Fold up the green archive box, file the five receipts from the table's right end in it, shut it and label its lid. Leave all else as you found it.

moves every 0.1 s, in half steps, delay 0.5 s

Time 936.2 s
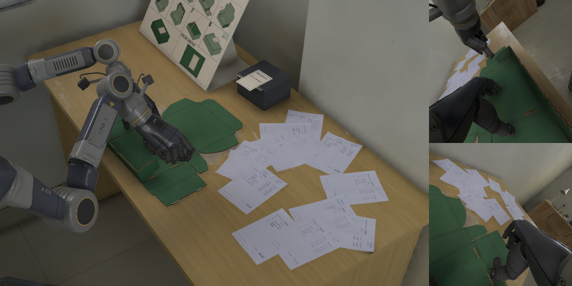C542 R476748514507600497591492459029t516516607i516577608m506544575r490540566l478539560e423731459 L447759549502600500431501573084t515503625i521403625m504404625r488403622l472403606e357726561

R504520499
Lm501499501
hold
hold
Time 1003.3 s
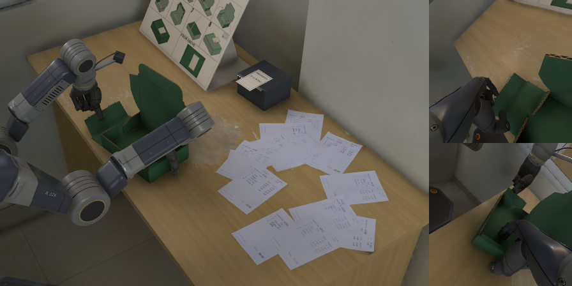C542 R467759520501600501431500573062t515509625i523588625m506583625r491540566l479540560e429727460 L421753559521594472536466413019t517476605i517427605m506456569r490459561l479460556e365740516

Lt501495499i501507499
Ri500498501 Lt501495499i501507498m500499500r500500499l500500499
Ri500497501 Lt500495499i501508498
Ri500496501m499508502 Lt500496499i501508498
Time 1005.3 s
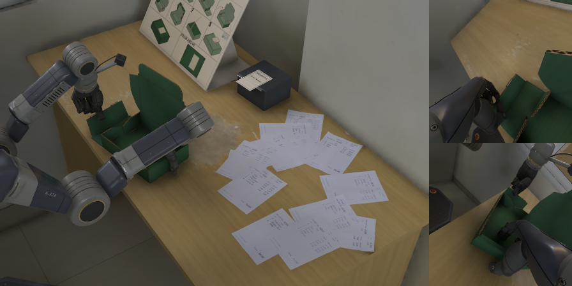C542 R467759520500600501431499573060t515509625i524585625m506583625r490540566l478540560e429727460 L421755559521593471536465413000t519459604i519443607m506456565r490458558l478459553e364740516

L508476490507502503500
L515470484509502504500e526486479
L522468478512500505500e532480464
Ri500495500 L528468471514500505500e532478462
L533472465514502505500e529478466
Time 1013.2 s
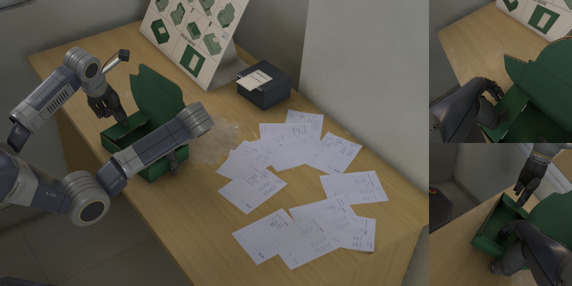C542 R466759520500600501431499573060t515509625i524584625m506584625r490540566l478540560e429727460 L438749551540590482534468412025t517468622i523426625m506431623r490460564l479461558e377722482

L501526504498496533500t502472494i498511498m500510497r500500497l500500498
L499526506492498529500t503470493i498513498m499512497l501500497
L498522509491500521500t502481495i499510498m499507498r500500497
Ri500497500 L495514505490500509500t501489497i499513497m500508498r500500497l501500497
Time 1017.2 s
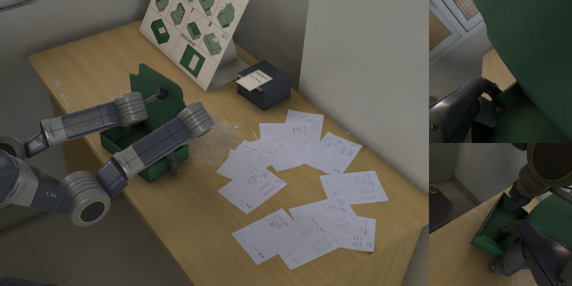C542 R467759520500600502431499573060t515509625i524583625m506585625r490540567l478540560e429727460 L437757552501598519559515420004t513460621i523440624m505442622r490457556l478458550e381721487

L500508500516498517500t500482493m500511494
L498512500509500510500t500483493r500500499
L497516503505498505500t500484494i499514494m500511494
Rm500495501 L497518503t500485494
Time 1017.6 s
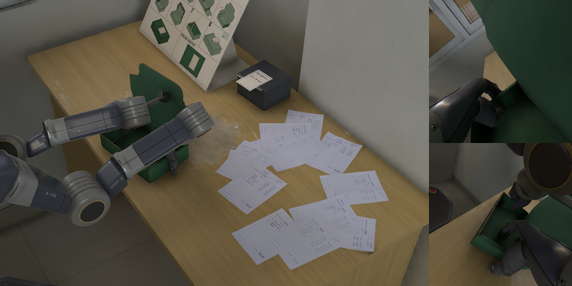C542 R467759520501600502431499573061t515509625i523585625m507585625r490540567l478540560e429727460 L437757551491596527558527423004t513460621i523440624m505442623r490457556l478458551e384720489

L497522503502500501500e500498500
Ri501502501 Lt505479491i498511496m499508496
Lt505481492i498509496m499507496
L497518503500500498500t502492497i499504498m500503498r500501500
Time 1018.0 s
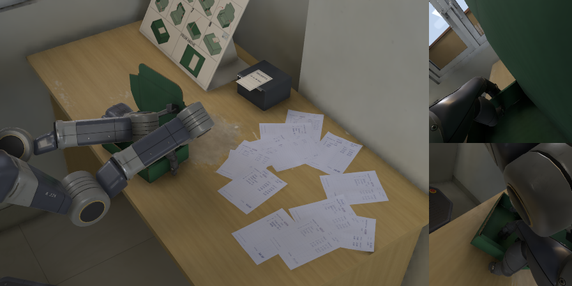C542 R467759520501600502431499573061t515509625i523585625m506585625r490540567l478540560e429727460 L437757551483592534557538427004t513460621i523439624m506442623r489456557l478458550e386718491

Ri501501500 L495510503497500495500t499501500i501500500m501500500r500501500
Ri501500500 L495502503491502490500t499503500i501499500m501499500r500500499
L493492506486502483500t499501500i500501500m500501500r500499500
Ri501500499 L493476506482504477500t500502500i500500499m500499499
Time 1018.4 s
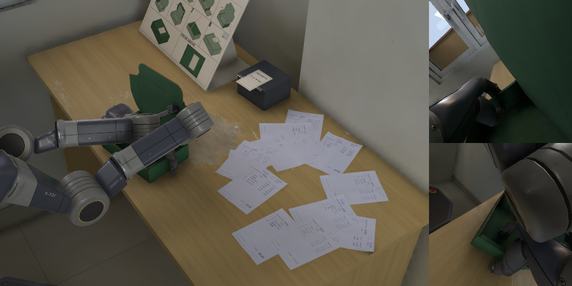C542 R466759520501600502431499573061t515509625i523586626m506585626r490540567l478540560e429726460 L437758551483592535556538427004t513459621i523439624m505441623r489456557l478458551e387717491

L493462506480504476500t500502500i500498500m500498500
L493460504483508479500
Ri500499500 L493466504490512486500i500499500r500501500
L491470504493514489500i500501500
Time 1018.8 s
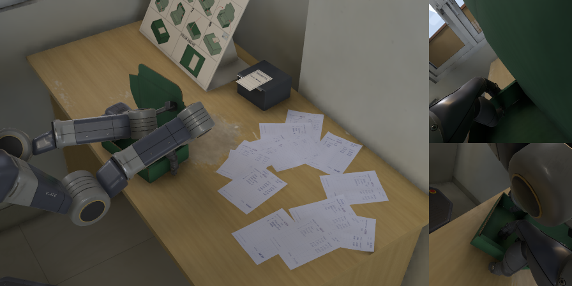C542 R467759521500600502431499573061t515509625i524586626m507584625r490540567l478540560e429727460 L437757551490596527558528423009t513462621i524437625m506440624r489456556l478458550e384718489

L491472504495516489500
L489478507496512493500t500503501m500499500r500501502l501501502
Ri499499501 L486486511t501505502i500499501m500497501r500501503l501502505
Rm500497501 L490494511t501506502i500498500m500497501r500503506l501501504
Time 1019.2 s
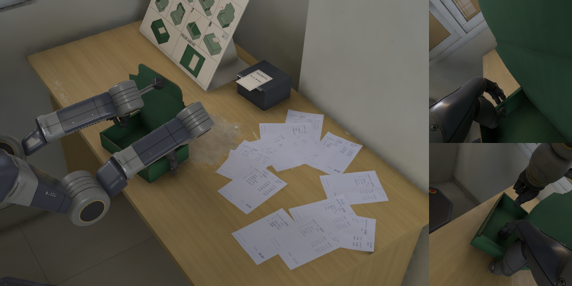C542 R466759521500600502431499573061t515509625i525585625m506584625r490540567l478540560e429727460 L436749552506599515556510417013t513465622i524435624m506438624r489455557l478458550e381719484

Ri499498501 L495498505t502505502i500498501m500497501r500501504l501502504
Ri499498500 Lt501504501l501501504
Lr500500502l500501504
Rm500497501 Lr500500502
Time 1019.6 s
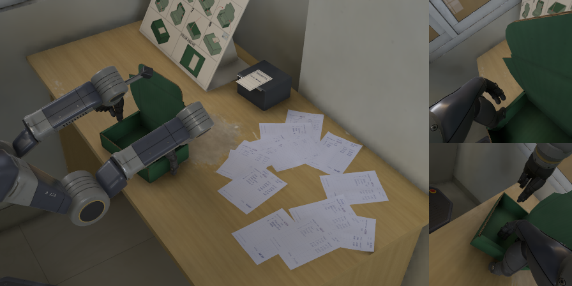C542 R466759521501600502431499573061t515509625i524585625m506584625r490540567l478540560e429727460 L434744553512599511549504413015t513467622i524436625m506437624r490457559l478460552e378721483

L498508500
Rm500498501 L495516503r500501501
Ri499497500 L497522503
L499522502r500501501l501500501e495504497
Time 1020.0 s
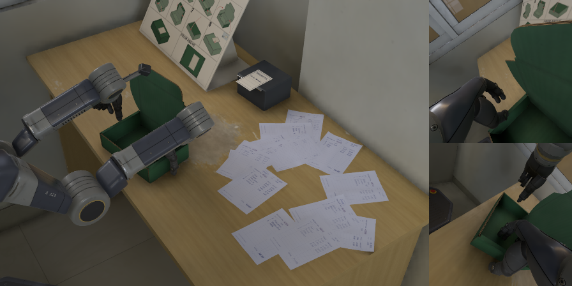C542 R466759521500600502431499573061t515509625i524585626m506584625r490540567l478540560e429727460 L433744554512599512549504413023t515472624i524434626m506434625r490458563l479461558e378721483

L498524500t501501501
L498528500r500501501
Rm501498501 L499532502
Ri499496500 L499532504t500503502
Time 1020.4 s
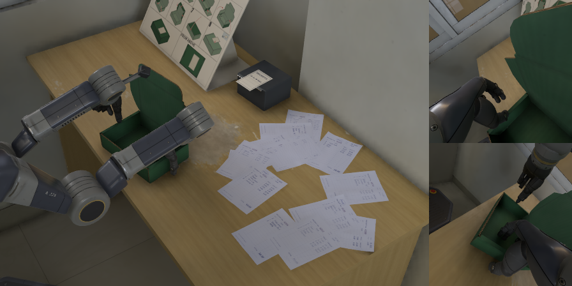C542 R466759520500600502431499573061t515509625i524585625m506584625r490540567l478540560e429727460 L433746555513598512549504413023t514472624i524434626m506434625r490459565l478461559e377722483

L497534505t500504502
Lt500505502
Rm502498501 Lt501506502
Ri500495500 Lt500507503
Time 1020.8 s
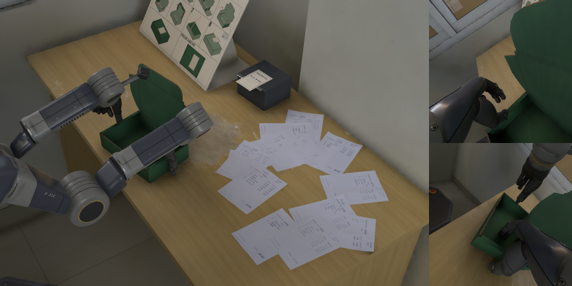C542 R466759520501600502431499573061t515509625i523585625m505584625r490540567l478540560e429727460 L433747554514598512549504413021t515470623i524434626m506434625r490460566l479461560e377722483

Lt500508503
hold
Rm501499501 Lt500509502
R501498496 L499524504
R501468496i500495500m501498501 L499506504t500509502
R500420490t500503500i500499500m500497500r500500499 L501490504t500509502
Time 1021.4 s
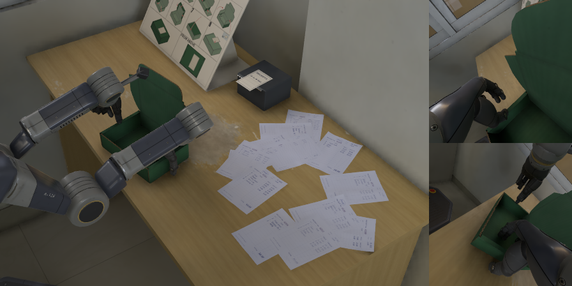C542 R466759520501600502432499573060t515509625i523585625m506584625r490540567l478540560e429727460 L433747554514598511549503413021t515470624i524434626m506434625r490460566l479461560e377722483

R494378477t500510500i500497500m499495499r500500498l500500498 L498474500t501509501i500499499m500499500
R497380460500516498500t500502500i501502500m499500499r500500499l500499500e527482485 L473444492504502499500t500507499i500491500m500492501
R505408452500538500500e527498459 L444418482504508499500t500503498
R512434446500554502500r500500501e518510455 L433426487506526499500t500500498m500494500
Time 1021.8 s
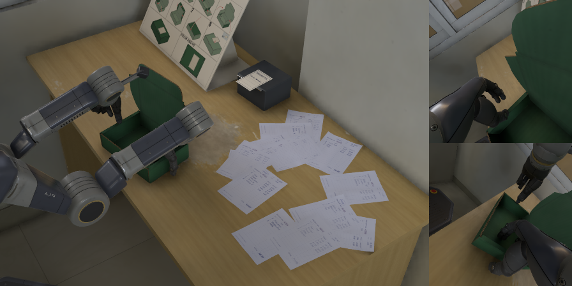C542 R467756519501600500432501573058t515509625i523580625m507583626r490540567l478540560e429726461 L433747555513599511549503413023t515472625i524434626m506434625r490460566l479461560e378722483

R518448444500560502500e509514461 L436454501508546500500t500499499i500498500
R524460443500562500500e508514455 L437474513508556500500
R529470440500562500500e511512442 L437484521510560500500
R532482435500562500500e511514432 L439488529512560499500
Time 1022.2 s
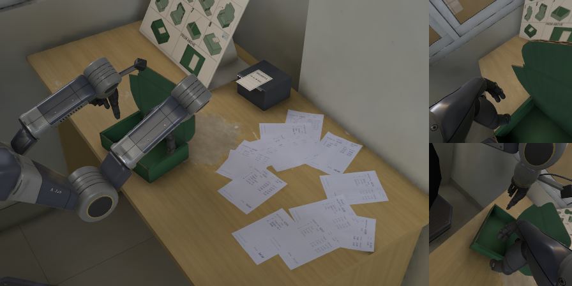C542 R468731511502600499447502585054t515513625i524581625m506582625r490540565l478539560e434724457 L426733553514598512544505410040t515482625i524426626m506427626r490460566l479461560e377721480

R533494433500562500500e499516443 L440490535510560500500
R536504434500562500500e487520462 L446494540510560500500
R536508436500562500500 L449496545510560500500
R536510436500560500500 L454500548510560498500
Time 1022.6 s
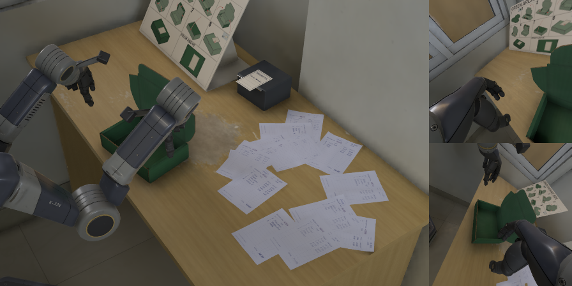C542 R474723497501600499491501600055t515511625i524582625m506582625r490540566l478539560e436727447 L413728556519597512503512401040t515481624i524426626m506426625r490460566l479461560e363731480

R536510436500558500500 L458502549510560498500
R533510439500556500500 L464504548510556498500e534500558
R530510444500552500500 L470504546510552498500e555490559
R530508446500550498500 L471504544510550498500
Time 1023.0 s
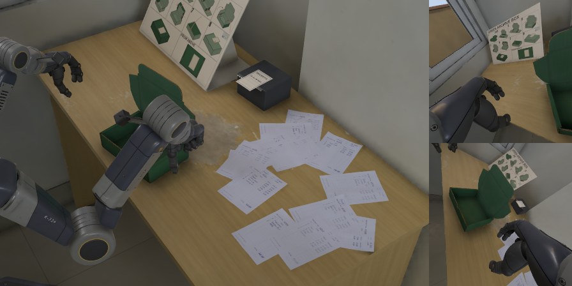C542 R481724484500600499533500594055t515511625i524582625m506582625r490540566l478539560e434732437 L402726564524597510464518408040t515481624i524426626m506426625r490460566l479461560e354740491

R530508446500550498500 L472502546510550498500
R528508446500550500500 L470502548508550498500
R523506458500540500500 L471502544508544498500e504490596
R514504474500526498500 L476500537508536498500e449514580
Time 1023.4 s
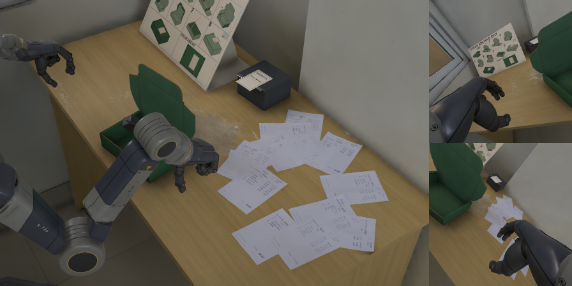C542 R490726469500600500573500568055t515511625i524582625m506582625r490540566l478539560e430735433 L394727575529596505427525437040t515481624i524426626m506426625r490460566l479461560e360741505

R508502482498518499500 L476502530506530499500e419524566
R506502482500514500500 L478504528504528499500e417518559
R504502489500510500500 L480504529506530499500e421508556
R501500496 L479504532506534499500e425500557
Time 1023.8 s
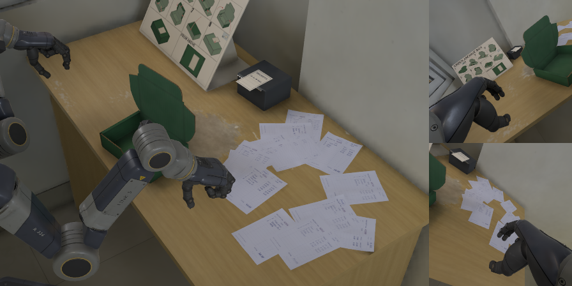C542 R496728460500600501590500543055t515511625i524582625m506582625r490540566l478539560e428736432 L389727584531595501411529465040t515481624i524426626m506426625r490460566l479461560e367738526

L477504532506534499500e429492558
L477502532506534499500e435486554
L480502529506532499500e442482549
R500500498 L483502523506524499500e455482537
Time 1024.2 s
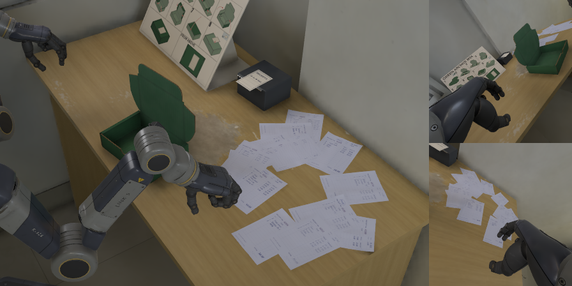C542 R498728456500600500595500532055t515511625i524582625m506582625r490540566l478539560e427736432 L385728590531595498405530488040t515481624i524426626m506426625r490460566l479461560e350741540

L490500511502512500500e477490518
hold
hold
hold
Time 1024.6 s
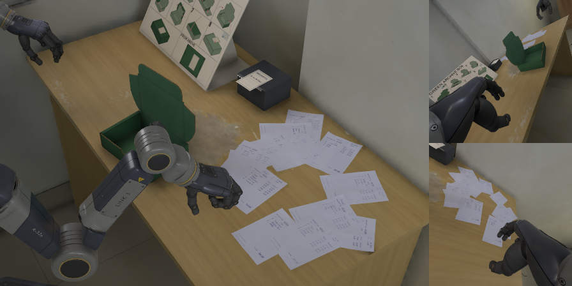C542 R498728457500600500595500532055t515511625i524582625m506582625r490540566l478539560e427736432 L380729597530595494406531515040t515481624i524426626m506426625r490460566l479461560e336738552

hold
hold
L498498499
hold
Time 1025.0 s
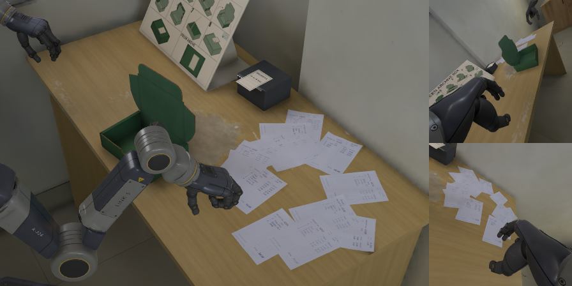C542 R498728456500600500595500532055t515511625i524582625m506582625r490540566l478539560e427736432 L379729599530595493407531520040t515481624i524426626m506426625r490460566l479461560e333737554

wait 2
B501496502
B504487506
B508475512
L504496493502500500500 B512465517
B516457521
B518450524
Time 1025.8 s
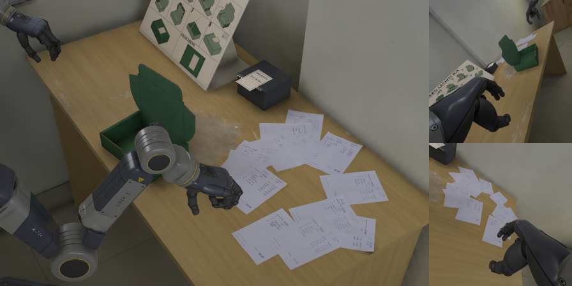C542 R498728457500600500595500532055t515511625i524582625m506582625r490540566l478539560e428736432 L379729599530595493407531520040t515481624i524426626m506426625r490460566l479461560e333737554

B520444527
B521441529
B521440530
L500500498 B521440530
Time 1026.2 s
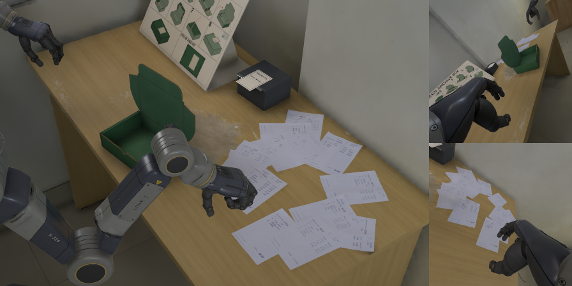C542 R510728455500600500593500537055t515511625i524582625m506582625r490540566l478539560e441736427 L384729591531595495406531515040t515481624i524426626m506426625r490460566l479461560e341737544

B520443528
B519448525
B516455522
B513463519
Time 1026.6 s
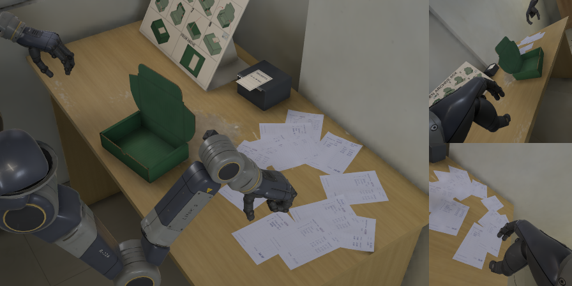C542 R532728453500600500589500545055t515511625i524582625m506582625r490540566l478539560e466736419 L395729578531595497405531507040t515481624i524426626m506426625r490460566l479461560e355737527

B509472514
B506482509
hold
hold
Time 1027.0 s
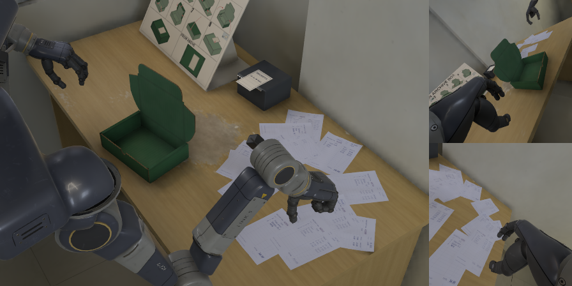C542 R552729453500600500586500552055t515511625i524582625m506582625r490540566l478539560e488736414 L406729566531595500405531499040t515481624i524426626m506426625r490460566l479461560e370737513

hold
hold
hold
hold
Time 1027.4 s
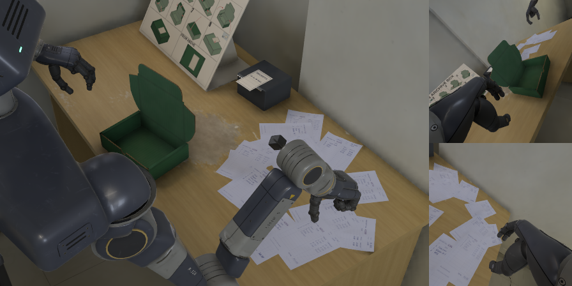C542 R560729454500600500584500554055t515511625i524582625m506582625r490540566l478539560e497736413 L409729562531595501405531496040t515481624i524426626m506426625r490460566l479461560e375737508

hold
hold
R489520496500502500500
R478546495500506500500
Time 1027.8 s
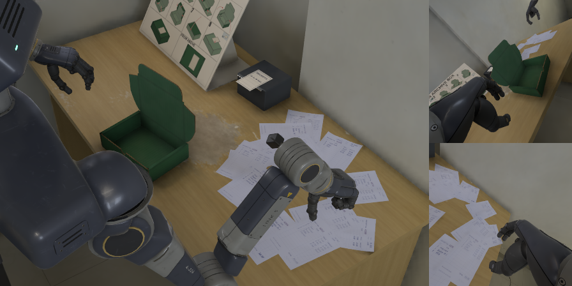C542 R559728454500600500584500554055t515511625i524582625m506582625r490540566l478539560e496736413 L409729563531595501405531496040t515481624i524426626m506426625r490460566l479461560e375737508

R466572494500508500500
R459592493500510500500
R463602492500508500500
R474600494500506500500
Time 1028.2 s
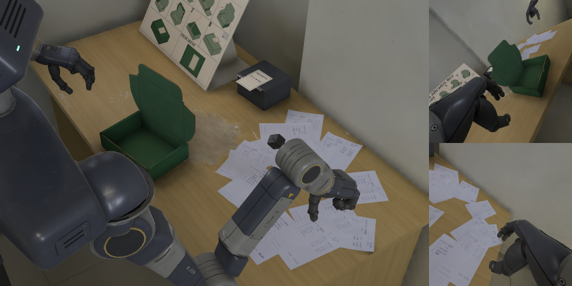C542 R558730454500600500584500554055t515511625i524582625m506582625r490540566l478539560e495737412 L409729563531595501405531496040t515481624i524426626m506426625r490460566l479461560e375737508

R487570497
R496534499
R500514498
R500510498
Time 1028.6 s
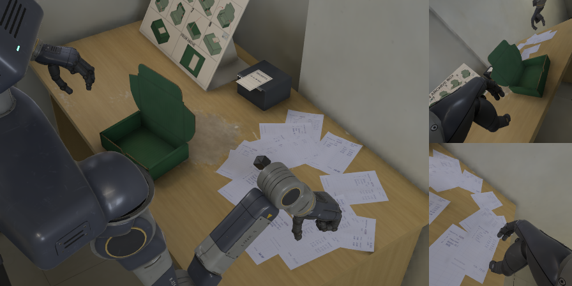C542 R550749453500600500588500548055t515511625i524582625m506582625r490540566l478539560e477745406 L409729563531595501405531496040t515481624i524426626m506426625r490460566l479461560e375737508

hold
hold
hold
Rt500504500i500498500m500499500
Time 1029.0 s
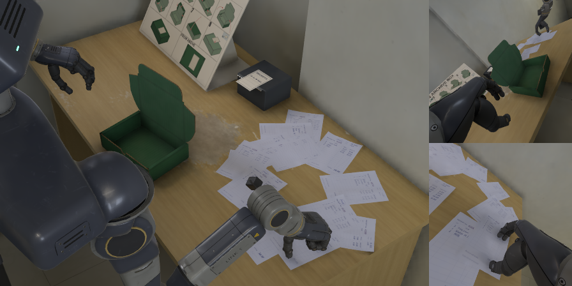C542 R549759453500600500588500547056t515511625i524582625m506582625r490540566l478539560e470747403 L409729563531595501405531496040t515481624i524426626m506426625r490460566l479461560e375737508

Rt501510499i499496500m500496500r500500498l501501498
Rt501515498i499493499m500494499r500500497
Rt501516498i499493499m500493499l501501497
Rt501513498i500492499m500493499r500500497l501500497
Rt500507499i500494500r500500497
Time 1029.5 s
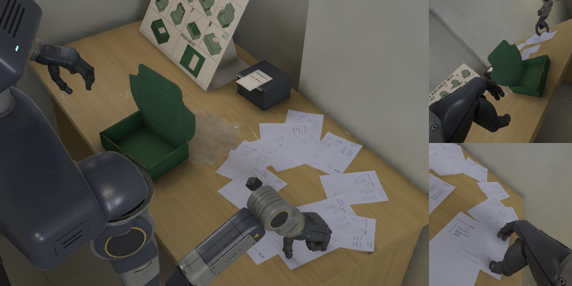C542 R549759453500600500588500547056t515511625i524581625m506582625r490540566l478539560e470747403 L409729563531595501405531496040t515481624i524426626m506426625r490460566l479461560e375737508

Rt500501500m500497500r500500497l500500498
Rt499498501m500499501r500500497l500500498
hold
Rt500496501i500499500r500501500l501500500
